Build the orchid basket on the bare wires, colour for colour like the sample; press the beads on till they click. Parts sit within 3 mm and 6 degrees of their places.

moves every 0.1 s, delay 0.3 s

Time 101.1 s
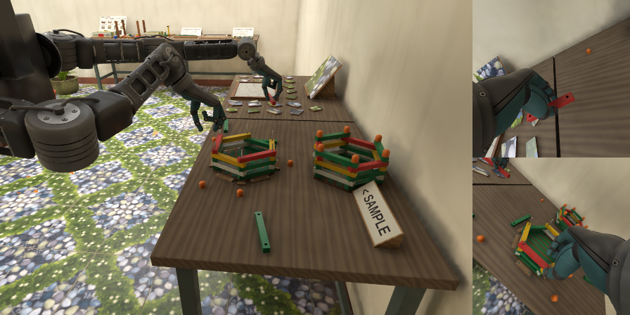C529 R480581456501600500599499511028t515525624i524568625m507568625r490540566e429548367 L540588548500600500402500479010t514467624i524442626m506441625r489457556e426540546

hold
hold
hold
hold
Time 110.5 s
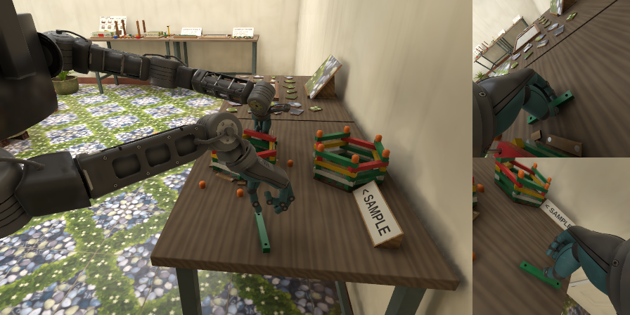C529 R520600383500600500600500508027t515526624i524568625m507568625r490540566e418554332 L528614498500600499493499400011t516467624i524441625m506442626r490460563e442552506

L501462488500513501500
L501465485500515501500r500499497
L501469484500516500500
L501474484500517500500
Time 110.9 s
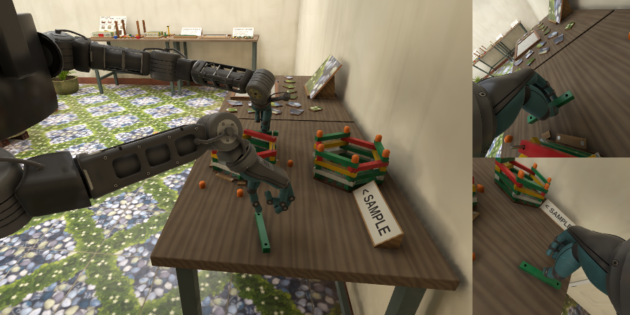C529 R520600384500600500600500508027t515526624i524568625m507568625r490540566e418554332 L528602496500600499486500401011t515467624i524442625m506442626r490460560e442547510

L501478484500518500500r500499498
L500483483500518500500
L501487482500519500500
L501491482500519500500r499499499e499493507
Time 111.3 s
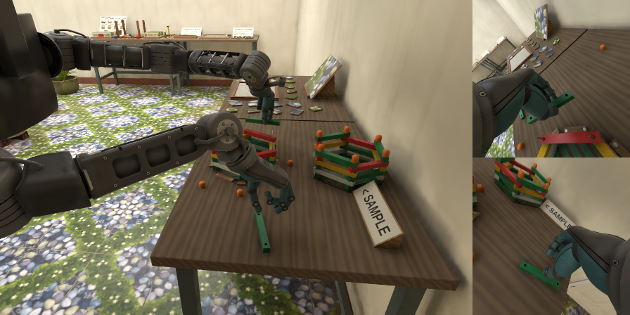C529 R520600383500600500600500508027t515526624i524568625m507568625r490540566e418554332 L529589490500600500465500406011t515467624i524442625m506442626r490459558e442542515

L501493482500519500500
L501495482500519500500
L501497482500519500500
L501499482500519500500
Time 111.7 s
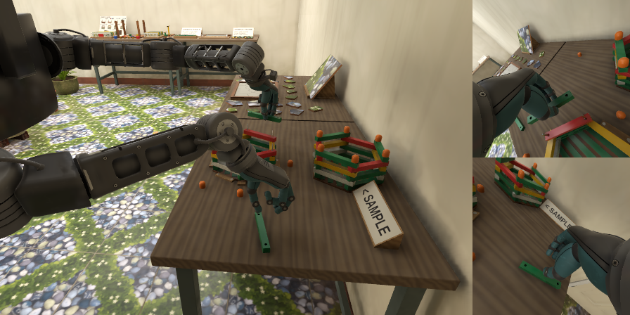C529 R520600383500600500600500508027t515526624i524568625m507568625r490540566e418554332 L529584484500600500444500417011t515467624i524442625m506442626r490458556e441540518

L501500482499519500500
L501500481499520500500
L501500482500520500500
L501500482500519500500
